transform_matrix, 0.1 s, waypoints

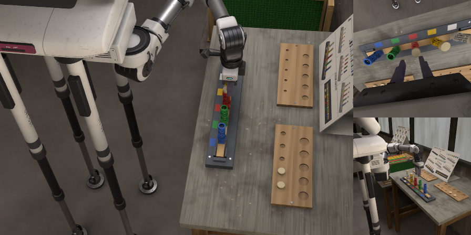R 562 -10 1029, 0 0 -100, -2 100 0, 36. Base. Camera 683 -1177 2352, -16 60 -78, 98 18 -7
matrix: -1.000 -0.022 -0.002 0.562 -0.022 1.000 0.002 -0.010 0.002 0.002 -1.000 1.029; gripper: 0.036
base: 0.000 0.000 0.000

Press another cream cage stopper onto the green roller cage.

matrix: -1.000 -0.019 -0.002 0.609 -0.019 1.000 0.002 -0.064 0.002 0.002 -1.000 1.036
